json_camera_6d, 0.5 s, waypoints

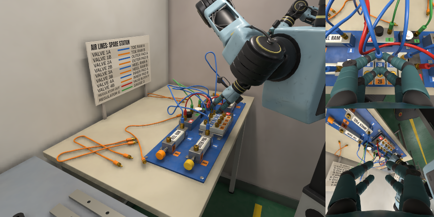R 491 -285 957, -60 79 14, 30 38 -88, 26, tips 18 -21 131, 19 21 131, -19 21 131, -19 -21 131. L 242 0 921, -52 61 60, 50 -35 79, 7, tips 19 10 129, 19 -13 130, -19 -4 130, -19 5 130. Base. Camera 495, -2 -92 -40
{"right": {"position": [0.491, -0.285, 0.957], "rotation": [0.739, 0.489, 0.463, 0.297, 0.379, -0.876], "gripper": 0.026, "thumb": [0.018, -0.021, 0.131], "index": [0.019, 0.021, 0.131], "middle": [-0.019, 0.021, 0.131], "ring": [-0.019, -0.021, 0.131]}, "left": {"position": [0.242, 0.000, 0.921], "rotation": [-0.690, -0.713, 0.124, 0.503, -0.349, 0.790], "gripper": 0.007, "thumb": [0.019, 0.010, 0.129], "index": [0.019, -0.013, 0.130], "middle": [-0.019, -0.004, 0.130], "ring": [-0.019, 0.005, 0.130]}, "base": [0.000, 0.000, 0.000]}

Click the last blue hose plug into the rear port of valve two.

{"right": {"position": [0.493, -0.285, 0.956], "rotation": [0.739, 0.489, 0.464, 0.298, 0.380, -0.876], "gripper": 0.026, "thumb": [0.018, -0.021, 0.131], "index": [0.019, 0.021, 0.131], "middle": [-0.019, 0.020, 0.131], "ring": [-0.019, -0.021, 0.131]}, "left": {"position": [0.228, -0.001, 0.930], "rotation": [-0.687, -0.716, 0.124, 0.511, -0.354, 0.784], "gripper": 0.000, "thumb": [0.019, -0.006, 0.121], "index": [0.019, 0.015, 0.114], "middle": [-0.019, 0.023, 0.112], "ring": [-0.019, -0.021, 0.112]}, "base": [0.000, 0.000, 0.000]}
